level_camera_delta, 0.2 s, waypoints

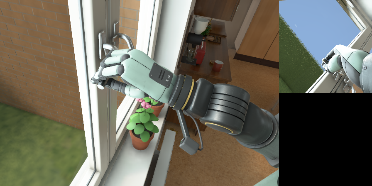R -54 214 300, -79 45 42, -53 -84 -10, 0, tips 15 51 120, 22 55 125, 4 44 123, -12 49 119. Camera 1692, 6 62 78, 100 -10 0

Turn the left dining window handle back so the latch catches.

R505512507520500493500t505526484i497477489m502489493r500499500
